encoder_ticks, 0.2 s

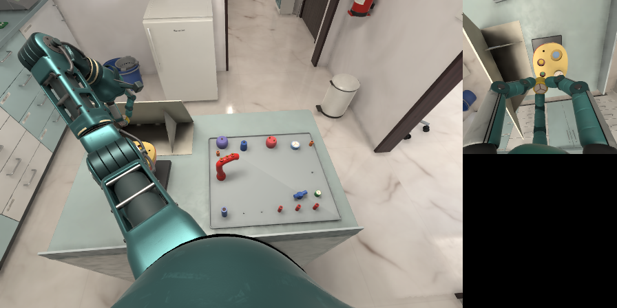R joints -35 66 58 -42 -107 -121, 600 275 1167, 3 0 -100, -74 67 -2, 20, tips 0 -17 152, 16 9 152, -17 10 152. Torso joints 752. Base. Head -5 54. Camera 102 -6 1637, 58 -5 -81, -9 -100 0
1649,2800,2704,1570,835,670,20,0,-17,152,16,9,152,-17,10,152,752,0,0,2048,1992,2668

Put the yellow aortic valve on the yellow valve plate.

1649,2806,2703,1569,831,666,6,0,2,142,-7,-4,137,6,-4,137,724,0,0,2048,1994,2668
